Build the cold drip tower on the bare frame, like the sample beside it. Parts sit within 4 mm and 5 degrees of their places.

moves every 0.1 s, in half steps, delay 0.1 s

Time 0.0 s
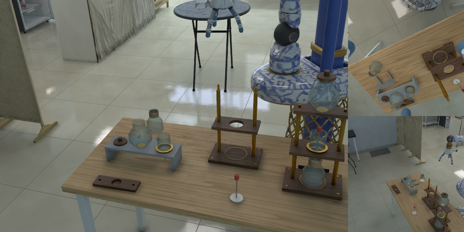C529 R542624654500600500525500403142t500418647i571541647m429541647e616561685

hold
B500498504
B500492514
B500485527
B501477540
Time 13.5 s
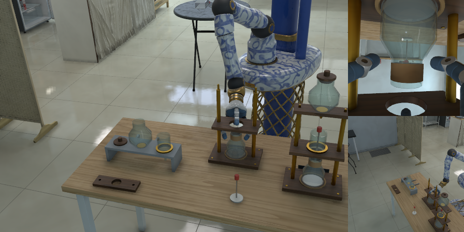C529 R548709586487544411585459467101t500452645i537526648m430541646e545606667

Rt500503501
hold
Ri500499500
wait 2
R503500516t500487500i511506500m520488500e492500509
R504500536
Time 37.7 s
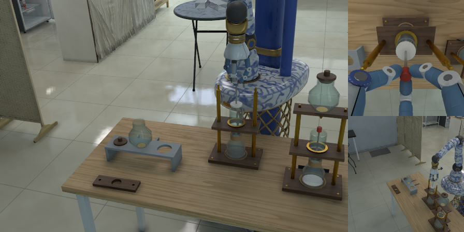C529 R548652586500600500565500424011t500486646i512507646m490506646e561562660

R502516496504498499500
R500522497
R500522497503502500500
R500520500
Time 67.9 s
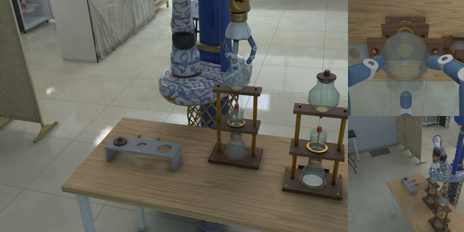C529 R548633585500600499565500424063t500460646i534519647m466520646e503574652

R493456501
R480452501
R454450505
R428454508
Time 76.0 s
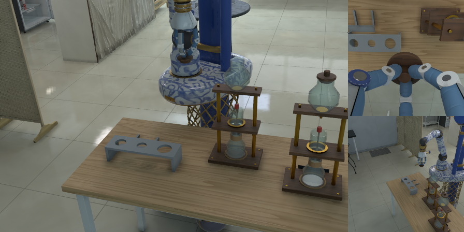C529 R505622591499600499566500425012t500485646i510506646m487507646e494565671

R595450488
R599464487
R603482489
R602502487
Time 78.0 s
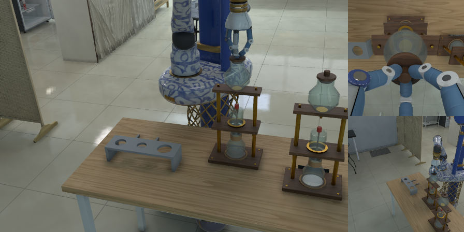C529 R548625585499600499565500424012t500485645i510506646m488507646e504573652

R499516498
hold
R499508498
R500504500i487492493
R500500500
R499496498
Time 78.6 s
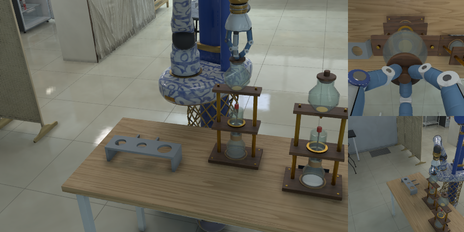C529 R548626585499600499565500424012t500485645i510506645m487507645e504573652

hold
hold
R500498503
hold
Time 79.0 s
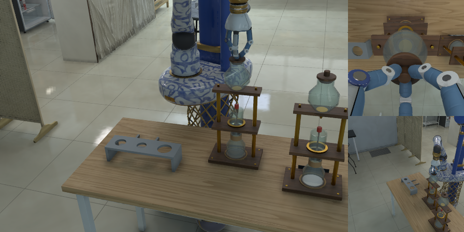C529 R548626585499600499565500424012t500485646i510506646m487507645e504574652

Rt500509495i490494494m511493494
Rt500503498i496498498m504498498
Rt500499500i501500500m499500500
Rt500499500i501501500m499501500
Rt500498500i502501500m499501500
Rt500498500i502501500m498501500
Rt500497500i502501500m498501500
Rt500499500
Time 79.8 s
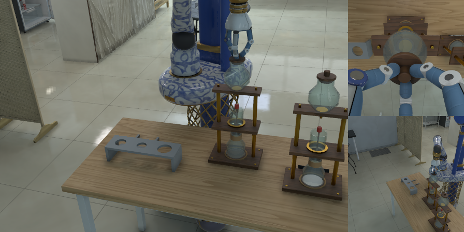C529 R548625585499600499565500424019t500481646i513508646m484508646e504573652

Rt500499500i504502500m498501500
Ri504502500
R500496500m499501500
R500486500t500499501m499501501
R500474500
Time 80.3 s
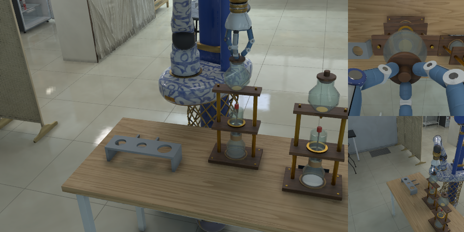C529 R548625585499600499565500424024t500480646i517510646m483510646e504573652

R498470501i501501500
R499470498
R499482498
hold
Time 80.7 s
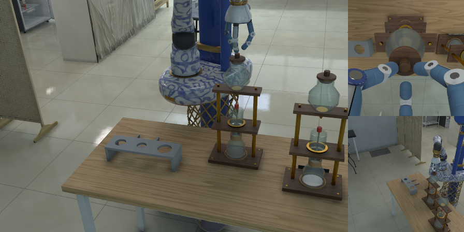C529 R548618585499600499565500424026t500479647i518510646m482510647e505574652

hold
R498488507t500495500i505502501m496503500
R497474515t500489500i509505501m491506500
R490462535t500484500i514508501m486508500
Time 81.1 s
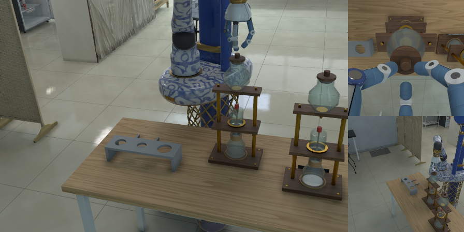C529 R548617586499600499565500424030t500477647i520511647m480511647e505574652

R483458554t500482500i516509500m484509500
R476466573t500483500i516509500m484509500
R475478584i511507499
R475484584
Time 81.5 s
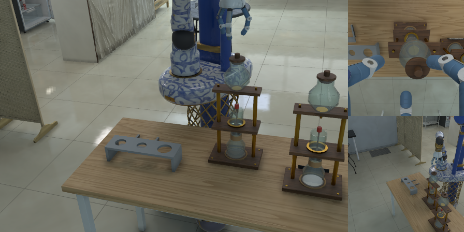C529 R544609599499600498565499424070t500456647i537521647m463521647e503567664

R477486578
R483490557501498502500
R487494537
R494498518
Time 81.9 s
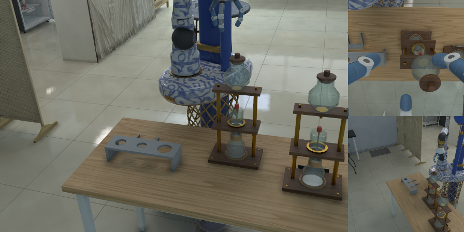C529 R540607614499600498566499425079t500453647i541524646m459524647e506562684

hold
hold
hold
hold
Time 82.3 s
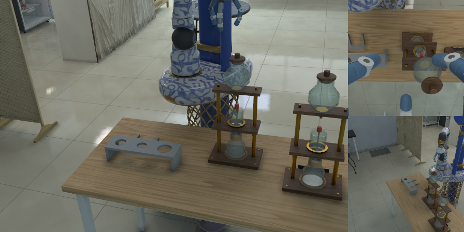C529 R540607615499600499566500425079t500453647i541524646m459524647e506561687

hold
hold
hold
hold
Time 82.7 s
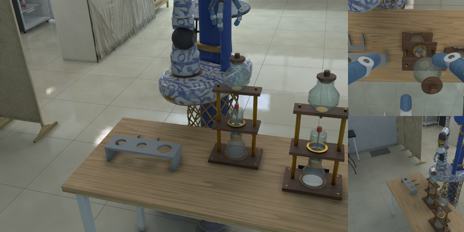C529 R540607615498600499566500425079t500453647i541524646m459524647e506561687

hold
hold
hold
hold
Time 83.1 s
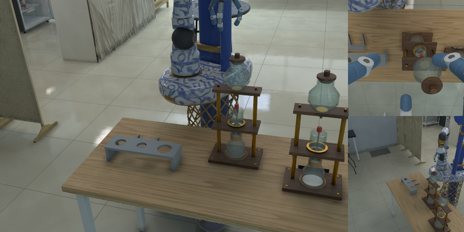C529 R540607615498600499566500425079t500453647i541524646m459524647e506561687

done
